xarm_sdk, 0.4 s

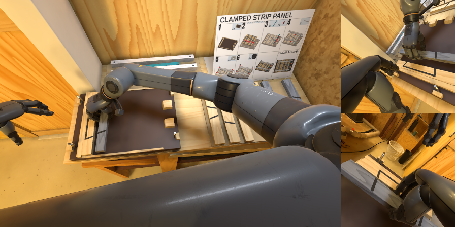R 451 195 75, 0 5 -100, 10 99 5, 27, tips 17 25 123, 26 69 124, 6 69 124, -14 68 121. L 400 378 189, 1 0 -100, -78 62 -1, 96, tips 17 13 122, 29 -106 123, 6 -107 125, -18 -107 121. Base. Head -12 63. Camera 112 -13 675, 44 -9 -89, -21 -98 0
right.set_servo_cartesian([451.5, 195.3, 74.6, 177.3, -0.5, 174.2])
right.set_gripper_position(241)
right.move_thumb(17.2, 25.0, 123.4)
right.move_index(25.5, 68.8, 124.3)
right.move_middle(5.6, 68.6, 124.4)
right.move_ring(-14.5, 68.0, 121.0)
left.set_servo_cartesian([400.3, 378.1, 188.6, -179.5, 0.4, -128.3])
left.set_gripper_position(850)
left.move_thumb(16.9, 12.6, 122.0)
left.move_index(29.1, -106.0, 123.5)
left.move_middle(5.6, -106.9, 124.6)
left.move_ring(-18.0, -107.0, 121.0)
base.move(0.0, 0.0, 0.0)
head.move(-12.0, 63.2)

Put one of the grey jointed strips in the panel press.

right.set_servo_cartesian([452.5, 194.6, 72.6, 177.2, -0.2, 174.4])
right.set_gripper_position(108)
right.move_thumb(18.1, 40.1, 119.7)
right.move_index(24.5, 61.4, 122.5)
right.move_middle(5.6, 64.6, 123.1)
right.move_ring(-14.1, 66.0, 120.7)
head.move(-12.1, 63.0)
